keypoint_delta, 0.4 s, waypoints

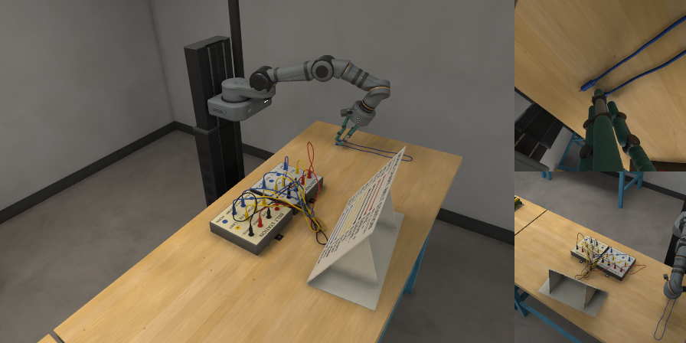R 341 802 1407, -40 89 24, 75 46 -46, 24. Base. Camera 832, -3 56 83, 100 5 0

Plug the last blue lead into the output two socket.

R496512502500500500500500500 B500499500
